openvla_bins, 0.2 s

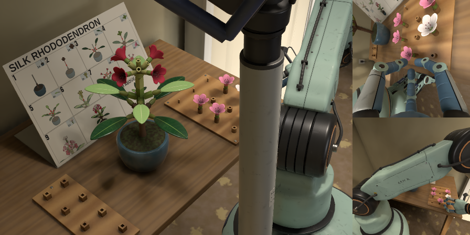R 255 -51 1468, -78 56 28, 60 52 61, 18, tips 0 -17 146, 14 8 146, -15 9 146. Base. Camera 1016, 0 -75 -66

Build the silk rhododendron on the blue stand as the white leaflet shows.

126 132 130 129 127 128 32 128 128 128 128 128 128 128 128 128 128 128 128
